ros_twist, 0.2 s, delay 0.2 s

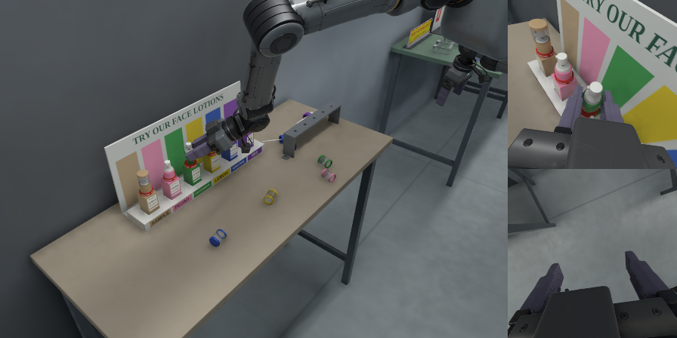R 299 -238 933, 19 -6 -98, 25 -96 11, 94. L 300 714 950, 26 82 -50, 95 -30 0, 29. Base. Camera -647 919 1611, 73 -31 -60, -39 -92 0

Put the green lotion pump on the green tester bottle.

right_twist: {linear: {x: 0.000, y: 0.000, z: 0.000}, angular: {x: 0.00, y: 0.00, z: 0.00}}
right_gripper: {position: 0.094}
left_twist: {linear: {x: 0.000, y: 0.001, z: -0.016}, angular: {x: 0.00, y: 0.00, z: 0.00}}
left_gripper: {position: 0.019}
cmd_vel: {linear: {x: 0.000, y: 0.000}, angular: {z: 0.00}}
